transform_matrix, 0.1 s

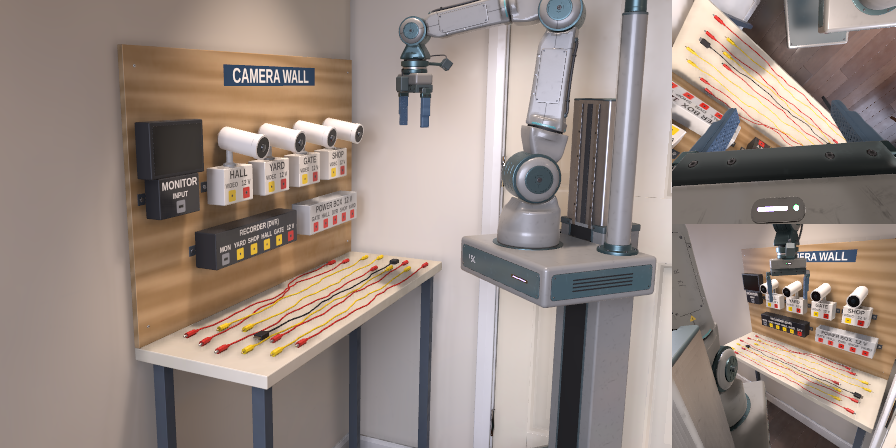R 250 -244 450, 0 0 -100, 0 100 0, 110. Base. Camera 1075 1419 542, -34 -92 -19, -94 35 0
matrix: -1.000 0.000 0.000 0.250 0.000 1.000 0.000 -0.244 0.000 0.000 -1.000 0.450; gripper: 0.110
base: 0.000 0.000 0.000

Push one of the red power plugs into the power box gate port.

matrix: -1.000 0.000 0.000 0.249 0.000 1.000 0.000 -0.264 0.000 0.000 -1.000 0.416
